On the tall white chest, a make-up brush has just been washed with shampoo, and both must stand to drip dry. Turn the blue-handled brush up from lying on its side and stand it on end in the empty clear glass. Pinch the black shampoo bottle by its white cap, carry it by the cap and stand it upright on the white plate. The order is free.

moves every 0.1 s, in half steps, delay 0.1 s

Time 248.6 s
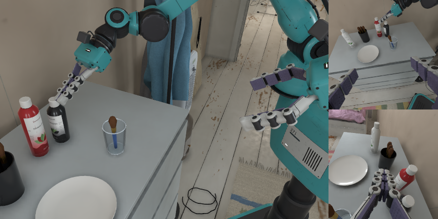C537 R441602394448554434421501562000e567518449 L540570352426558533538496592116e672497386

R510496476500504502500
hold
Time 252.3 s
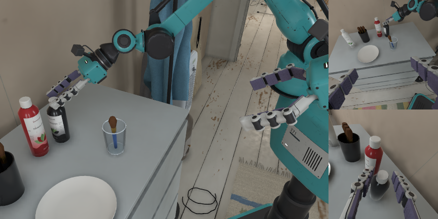C537 R427616417425554463456500590027e561523451 L540570352426558533538496593116e672497386

hold
R504500497
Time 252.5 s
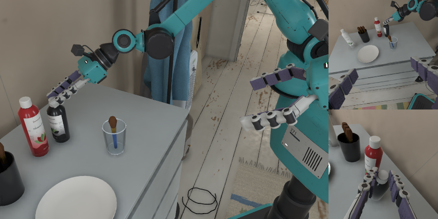C537 R427616417424554463456499590027e561523451 L540570352426558533538496593116e672497386

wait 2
R506484497
R511468496
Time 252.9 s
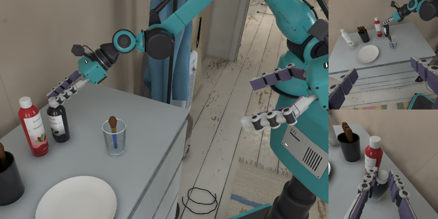C537 R427616417425554463456499590027e561523451 L540570352426558533538496593116e672497386

R528450489500498500500
R548442475500494502500 L506500499
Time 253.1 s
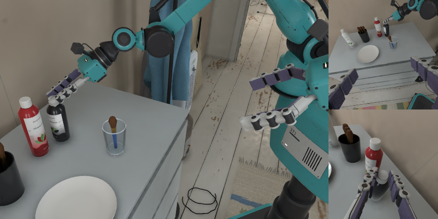C537 R429611416425555463455500590027e563521451 L540570352426558533538496593116e672497386

R561440442500492502500
R565446411500488502500
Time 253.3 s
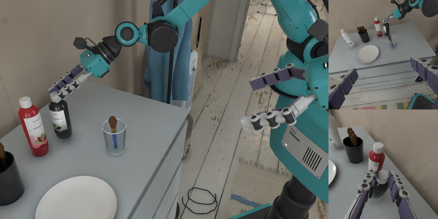C537 R432608414425555462454499589027e567517451 L540570353426558533538496593116e672497386

R561456384500488502500
R556468370498486500500
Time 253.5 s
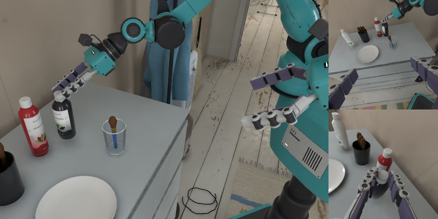C537 R438603404427555459451499587027e571515448 L540570352426558533538496593116e672497386

R553476363498486500500
R552480361498486500500
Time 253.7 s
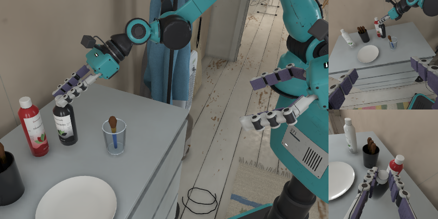C537 R441602396428554457448499586027e573513445 L540570352426558533538496593116e672497386

R552484359500484500500
R552486357500484500500
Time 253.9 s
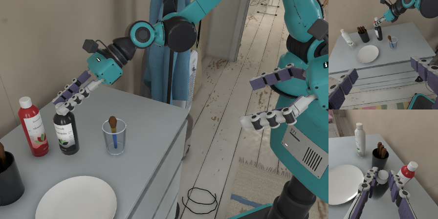C537 R444601386430554454445500584027e575513442 L540570353426558533538496593116e672497386

R550490357500484500500
R548496359498486502500
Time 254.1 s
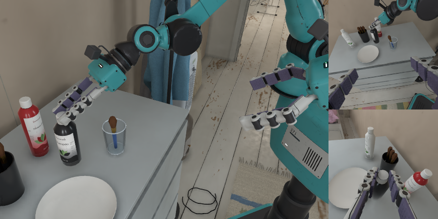C537 R448600375432555452442500581027e576513439 L540570353426558533538496593116e672497386

R544508370498486502500
R541522385498488500500
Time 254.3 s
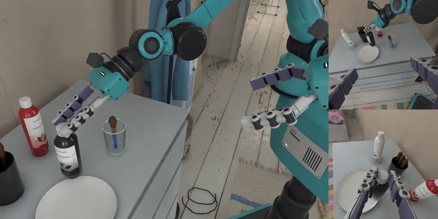C537 R451600364433554449439499579027e576514435 L540570353426558533538496593116e672497386

R533530413500490500500
R524534439
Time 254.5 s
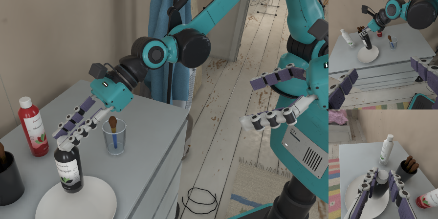C537 R454602357435554447437500578027e575516432 L540570352426558533538496593116e672497386

R516524465
hold
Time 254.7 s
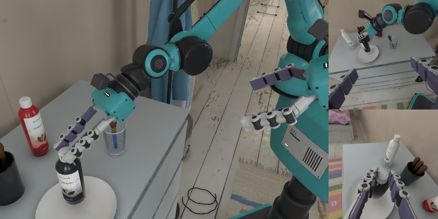C537 R455605353435554446436499577027e574517430 L540570352426558533538496593116e672497386

R507506493
hold
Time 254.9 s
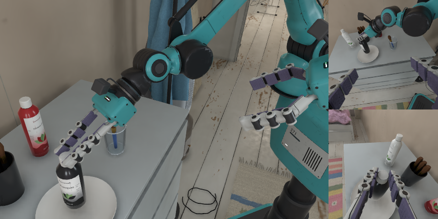C537 R455605352435554446436499577027e574517430 L540570353426558533538496593116e672497386

hold
hold
R504516497
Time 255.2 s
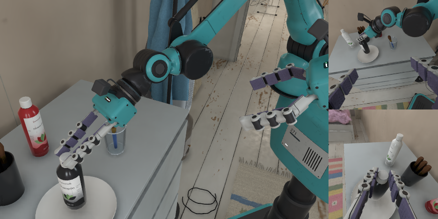C537 R455606352436554446436499577027e574518430 L540570353426558533538496593116e672497386

R504534497
R502546498
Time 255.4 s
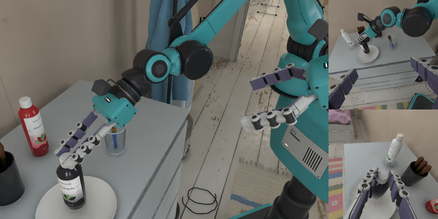C537 R455607352435554446436499577027e573518429 L540570353426558533538496593116e672497386

R502548498
R502538498
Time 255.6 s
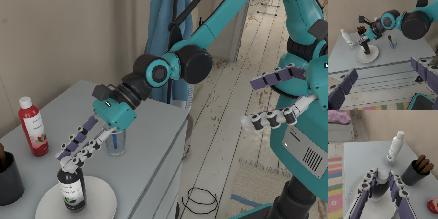C537 R455611352435554446436499577027e572520428 L540570352426558533538496593116e672497386

R504526499
hold
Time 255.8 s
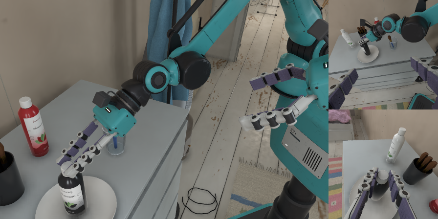C537 R455614352435554446436499577027e570522428 L540570353426558533538496593116e672497386

hold
hold
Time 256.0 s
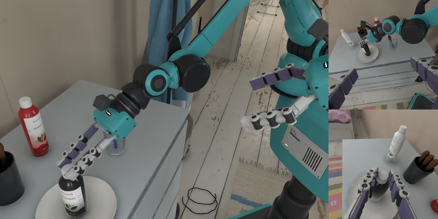C537 R455615352435554446436499577027e570522427 L540570353426558533538496593116e672497386

hold
R504502497500500500523
hold
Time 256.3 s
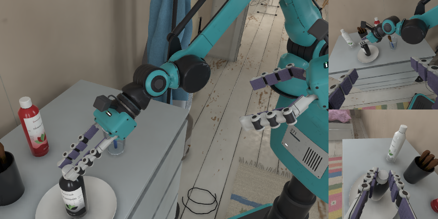C537 R455615352435554446436499577027e570522427 L540570353426558533538496593116e672497386

hold
hold
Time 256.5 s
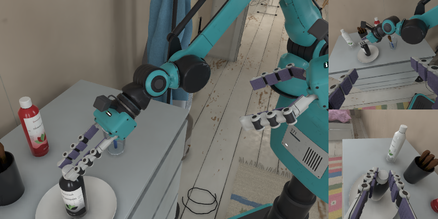C537 R455615352435554446436499577040e570522427 L540570353426558533538496593116e672497386

hold
hold
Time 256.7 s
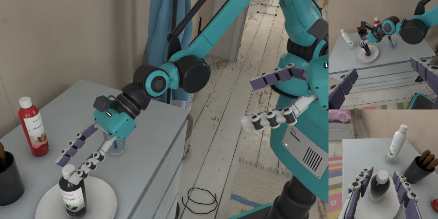C537 R455615352436554446436500577050e570522427 L540570353426558533538496593116e672497386

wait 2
R504498501
R514490508
R528480519
R546462532
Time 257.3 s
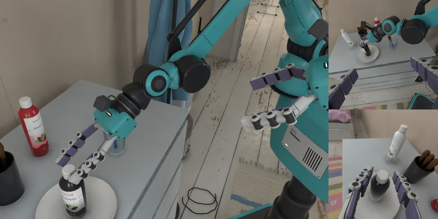C537 R456614353436554446436500577050e571521428 L540570353426558533538496593116e672497386

R561446544
R568434551
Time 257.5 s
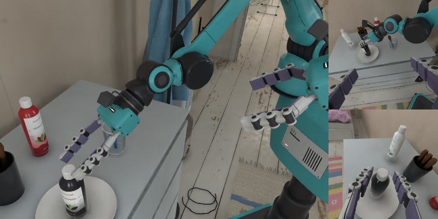C537 R460610356436554446436500577050e575517431 L540570353426558533538496592116e672497386

R568430553500500500520
R561434548
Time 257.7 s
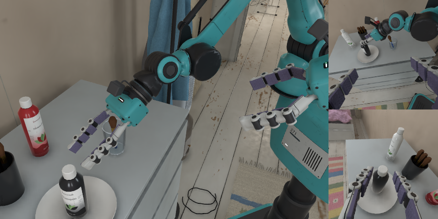C537 R464606359436554446436500577050e580512434 L540570353426558533538496592116e672497386

R550444540
R535462524
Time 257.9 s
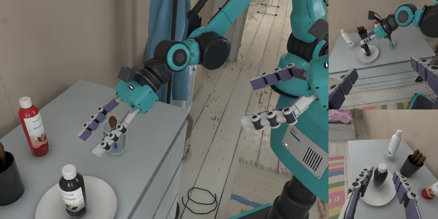C537 R469600364436554446436500577067e585508438 L540570353426558533538496592116e672497386

hold
hold
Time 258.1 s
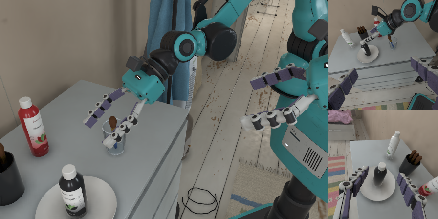C537 R471598365436554446436500577070e588506439 L540570353426558533538496592116e672497386

hold
hold
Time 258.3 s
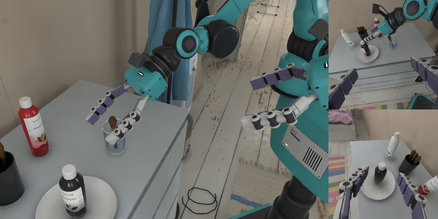C537 R471597366436554446436500577070e588506439 L540570353426558533538496592116e672497386

hold
hold
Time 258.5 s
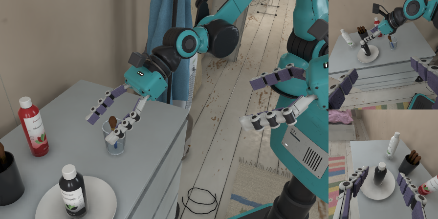C537 R471597366436554446436500577070e588506439 L540570353426558533538496592116e672497386

hold
hold
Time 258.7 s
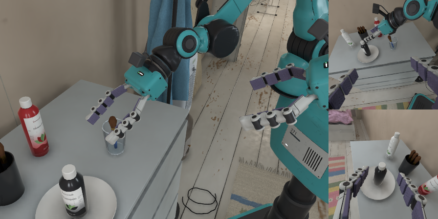C537 R471597366436554446436500577070e588506439 L540570353426558533538496593116e672497386

hold
hold
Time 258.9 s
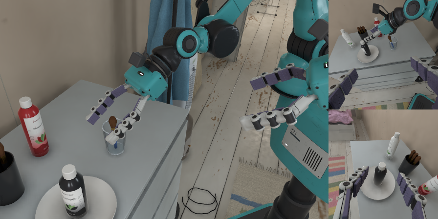C537 R471597366436554446436500577070e588506439 L540570353426558533538496593116e672497386

hold
hold
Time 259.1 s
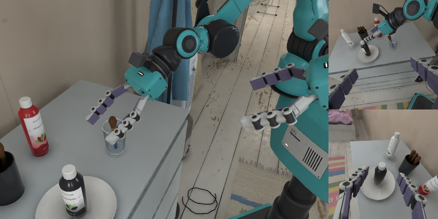C537 R471597366436554446436500577070e588506439 L540570353426558533538496593116e672497386

done
